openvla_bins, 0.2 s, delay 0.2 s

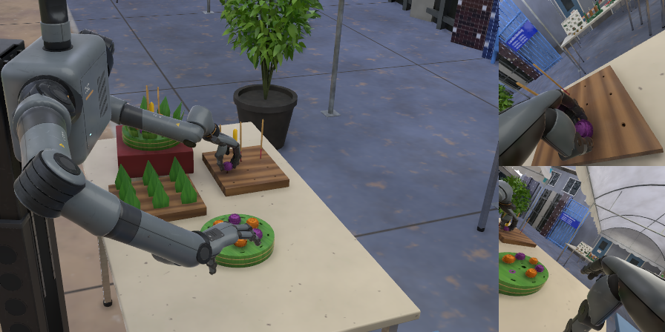R -46 206 1460, 28 59 76, 70 -67 26, 96, tips 17 -13 122, 29 106 123, 6 107 125, -18 107 121. L -75 -2 2093, -3 88 47, -79 27 -55, 27, tips 17 -25 123, 26 -69 124, 6 -68 125, -13 -41 58. Base. Camera 1038, 3 -88 -47

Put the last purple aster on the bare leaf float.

128 128 128 128 128 128 255 128 128 128 128 128 128 128 128 128 128 128 128 129 128 107 128 128 128 32 128 128 128 128 128 128 128 128 128 128 127 128 128 128 128
